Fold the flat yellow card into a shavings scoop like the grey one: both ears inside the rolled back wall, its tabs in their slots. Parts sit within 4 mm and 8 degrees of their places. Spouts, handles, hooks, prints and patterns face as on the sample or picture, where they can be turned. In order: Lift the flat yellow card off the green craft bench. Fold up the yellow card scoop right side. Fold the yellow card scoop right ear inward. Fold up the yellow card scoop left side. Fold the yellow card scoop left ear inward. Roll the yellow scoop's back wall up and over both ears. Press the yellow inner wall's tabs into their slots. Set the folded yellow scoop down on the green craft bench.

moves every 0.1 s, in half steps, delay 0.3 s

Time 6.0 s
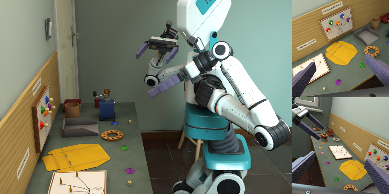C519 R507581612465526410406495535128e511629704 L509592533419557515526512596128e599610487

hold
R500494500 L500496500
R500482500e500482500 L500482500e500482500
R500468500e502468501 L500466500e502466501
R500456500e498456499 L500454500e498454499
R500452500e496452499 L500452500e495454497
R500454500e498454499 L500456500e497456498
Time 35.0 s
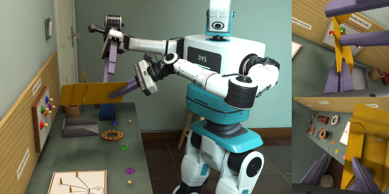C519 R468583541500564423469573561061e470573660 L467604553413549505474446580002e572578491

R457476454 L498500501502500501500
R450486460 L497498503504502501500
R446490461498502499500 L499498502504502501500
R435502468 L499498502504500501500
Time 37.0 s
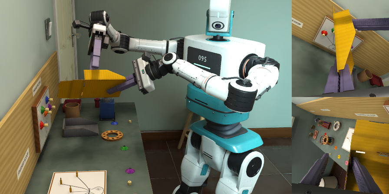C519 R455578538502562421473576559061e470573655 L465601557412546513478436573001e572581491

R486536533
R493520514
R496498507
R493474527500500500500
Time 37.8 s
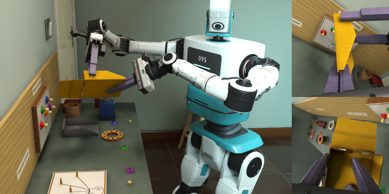C519 R450587549502561421473577558061e470578667 L465601557412546513478436574001e572581491

R483500505488476516500 L548490502523520494500
R487504512487474514500 L548488502521518494500
R488506516487474514500 L546488502521516494500
R492504510492484508500 L528492503514512496500
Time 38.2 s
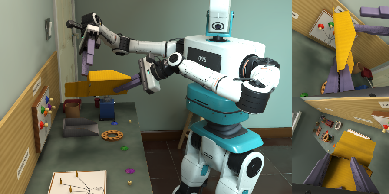C519 R446580553508556417459577548053e470578668 L473599557415546527482428567001e582580486

hold
R500500500
hold
hold
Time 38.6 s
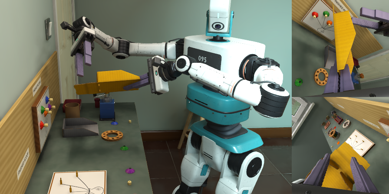C519 R444581556517550415445576534053e470582668 L482597558421544543487419558001e593581483

hold
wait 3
R494504510496490507500 L521494501510508497500
R487510522492478515497 L542490501519516495500
R489518528490474515500 L549488499523518494500
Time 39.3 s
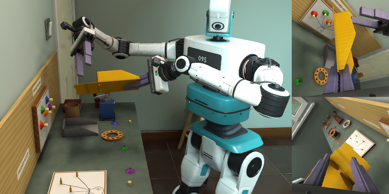C519 R444581556517550415445576534053e470582668 L482597558421544544487419558001e593581483

R494522531489474513500 L548488500523518494500
R499530535489472513500 L548488500524518496500
R506538538490472511500 L548488500524520496500
R513552532491474505500 L544488501521518494500
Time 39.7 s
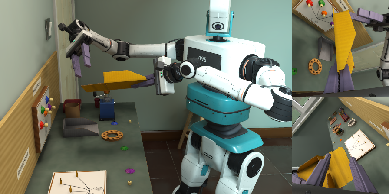C519 R441584562527546415432572517050e470585668 L492594558430539560490412546001e602585481

R516564523490476501500 L536490503517514495500
R521574503493482496500 L519494501510508497500
R524576483496490493500 L506498500504504499500
R529556478500496494500
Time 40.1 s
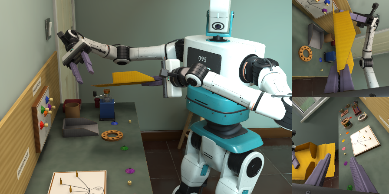C519 R444595569542541419427569497050e471592668 L501591558439530573492406532001e609591481

R535530482
R535504491
R531486500
R519458509
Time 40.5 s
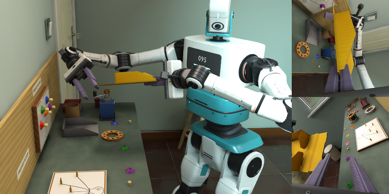C519 R449607565547538420431572492050e472598667 L502591558440529575492405531001e609592481

R518436514
R530426513
R537432513500500500500
R546438510499502504500
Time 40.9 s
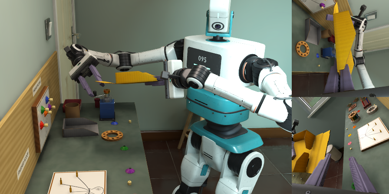C519 R454601566547538420431572493050e473599672 L502591558441530575492405531001e610592481

R555448504500502508500
R558462499504504515500
R557478495504506522500
R550492493505508526500
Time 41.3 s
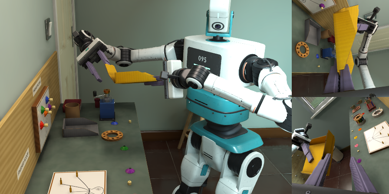C519 R465586569545540420428569494050e473593678 L502591558441529575492405531001e609592481

R541504491505508528491
R532512489506508531500
R524514489509508533485
R514514492509510533500
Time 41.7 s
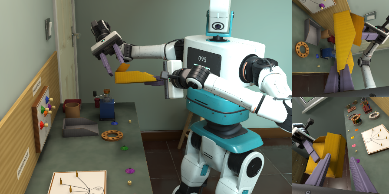C519 R476583567530550419416554502050e474588683 L502591558441529575492405531001e609592481

R509514494507510533495
R507516494507510535500
R503520495509510535497
R503524495511510532500
